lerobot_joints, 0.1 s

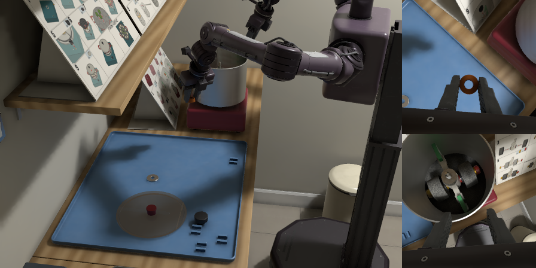R joints 149 14 -109 112 -71 30 14, 435 -16 338, 37 -5 -93, -15 -99 0, 52. L joints 126 58 -121 101 -64 16 -85, 558 266 218, 30 -23 -93, -64 -77 -2, 27. Torso joints 754. Base. Camera 12 1691 1008, 29 -80 -52, -94 -34 1
{"right_j1.pos": 148.8, "right_j2.pos": 13.8, "right_j3.pos": -109.3, "right_j4.pos": 111.6, "right_j5.pos": -70.6, "right_j6.pos": 30.0, "right_j7.pos": 14.0, "right_grip.pos": 47, "left_j1.pos": 125.9, "left_j2.pos": 57.8, "left_j3.pos": -121.2, "left_j4.pos": 100.6, "left_j5.pos": -63.8, "left_j6.pos": 16.0, "left_j7.pos": -85.0, "left_grip.pos": 24, "t1.pos": 754.5, "forward.pos": 0.0, "left.pos": 0.0, "turn_left.pos": 0.0}

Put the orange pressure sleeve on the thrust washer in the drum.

{"right_j1.pos": 148.8, "right_j2.pos": 13.8, "right_j3.pos": -109.3, "right_j4.pos": 111.6, "right_j5.pos": -70.5, "right_j6.pos": 30.0, "right_j7.pos": 14.0, "right_grip.pos": 47, "left_j1.pos": 129.4, "left_j2.pos": 57.4, "left_j3.pos": -117.9, "left_j4.pos": 105.0, "left_j5.pos": -67.7, "left_j6.pos": 22.6, "left_j7.pos": -88.6, "left_grip.pos": 0, "t1.pos": 754.5, "forward.pos": 0.0, "left.pos": -0.1, "turn_left.pos": 0.0}
